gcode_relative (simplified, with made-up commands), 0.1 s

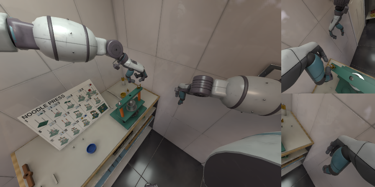R 477 -399 1033, 0 0 -100, 91 -42 0, 48, tips 21 23 153, 34 92 154, 10 92 155. L 613 -125 1138, 6 1 -100, -3 100 1, 11, tips 24 -36 133, 26 -80 135, 9 -55 93. Base. Head -15 46. Camera 121 -21 1539, 67 -18 -72, -26 -97 0

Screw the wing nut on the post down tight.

T1 G91 G1 X0.0 Y0.0 Z0.0 A0.0 B0.0 C0.0 S48.9
T2 G91 G1 X0.7 Y-0.1 Z-0.4 A-0.8 B0.0 C4.1 S11.3
